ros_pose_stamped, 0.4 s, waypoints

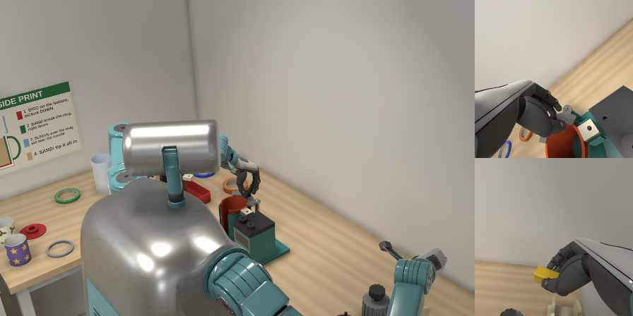R 537 -301 242, 29 59 -76, 95 -25 17, 19, tips 16 29 124, 21 62 126, 4 62 125. L 500 328 187, 0 0 -100, -100 -8 0, 18, tips 16 -29 125, 24 -62 126, 7 -62 126. Base. Camera -453 -963 1172, 51 72 -47, 80 -60 -5
right_pose: {position: {x: 0.5374, y: -0.3011, z: 0.2420}, orientation: {x: -0.725, y: -0.593, z: -0.319, w: 0.143}}
right_gripper: {position: 0.0189}
right_thumb: {thumb_x: 0.0156, thumb_y: 0.0285, thumb_z: 0.1245}
right_index: {index_x: 0.0213, index_y: 0.0624, index_z: 0.1256}
right_middle: {middle_x: 0.0037, middle_y: 0.0624, middle_z: 0.1254}
left_pose: {position: {x: 0.4997, y: 0.3277, z: 0.1870}, orientation: {x: 0.734, y: -0.680, z: 0.001, w: 0.000}}
left_gripper: {position: 0.0184}
left_thumb: {thumb_x: 0.0158, thumb_y: -0.0287, thumb_z: 0.1248}
left_index: {index_x: 0.0241, index_y: -0.0622, index_z: 0.1256}
left_middle: {middle_x: 0.0069, middle_y: -0.0620, middle_z: 0.1257}
base: {forward: 0.0000, left: 0.0000, turn_left: 0.000}

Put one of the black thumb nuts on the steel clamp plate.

right_pose: {position: {x: 0.5372, y: -0.3007, z: 0.2423}, orientation: {x: -0.725, y: -0.593, z: -0.319, w: 0.143}}
right_gripper: {position: 0.0039}
right_thumb: {thumb_x: 0.0165, thumb_y: 0.0438, thumb_z: 0.1202}
right_index: {index_x: 0.0202, index_y: 0.0528, index_z: 0.1226}
right_middle: {middle_x: 0.0047, middle_y: 0.0563, middle_z: 0.1232}
left_pose: {position: {x: 0.4473, y: 0.2536, z: 0.1850}, orientation: {x: 0.819, y: -0.574, z: -0.003, w: 0.001}}
left_gripper: {position: 0.0401}
left_thumb: {thumb_x: 0.0148, thumb_y: -0.0185, thumb_z: 0.1248}
left_index: {index_x: 0.0241, index_y: -0.0745, index_z: 0.1256}
left_middle: {middle_x: 0.0070, middle_y: -0.0746, middle_z: 0.1257}
base: {forward: -0.0001, left: 0.0000, turn_left: 0.000}
